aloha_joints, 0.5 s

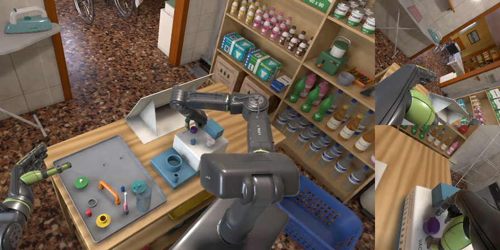R joints 101 57 -112 89 79 -111 152, 441 -448 154, 0 -1 -100, -54 -84 1, 27, tips 15 18 124, 15 76 126, 7 44 72, -10 40 62, -22 39 58. L joints 43 58 -16 117 93 -47 92, 483 161 432, 7 -100 0, -97 -7 25, 96, tips 15 12 123, 21 -106 124, 4 -106 125, -13 -107 122, -28 -104 102. Torso joints 476. Base. Camera -7 330 1060, 38 -60 -71, -75 -65 15
[0.744, 1.016, -0.272, 2.050, 1.630, -0.818, 1.600, 1.00, 0.015, 0.012, 0.123, 0.021, -0.106, 0.124, 0.004, -0.106, 0.125, -0.013, -0.107, 0.122, -0.028, -0.104, 0.102, 1.763, 1.001, -1.956, 1.560, 1.375, -1.929, 2.653, 0.28, 0.015, 0.018, 0.124, 0.015, 0.076, 0.126, 0.007, 0.044, 0.072, -0.010, 0.040, 0.062, -0.022, 0.039, 0.058, 0.476, 0.000, 0.000, 0.000]

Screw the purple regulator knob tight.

[0.747, 1.016, -0.273, 2.050, 1.630, -0.819, 1.602, 1.00, 0.015, 0.012, 0.123, 0.021, -0.106, 0.124, 0.004, -0.106, 0.125, -0.013, -0.107, 0.122, -0.028, -0.104, 0.102, 1.925, 1.205, -2.076, 1.917, 1.045, -1.675, 2.058, 0.28, 0.016, 0.018, 0.124, 0.015, 0.075, 0.126, 0.006, 0.043, 0.074, -0.010, 0.040, 0.066, -0.022, 0.039, 0.060, 0.475, 0.000, 0.000, 0.000]
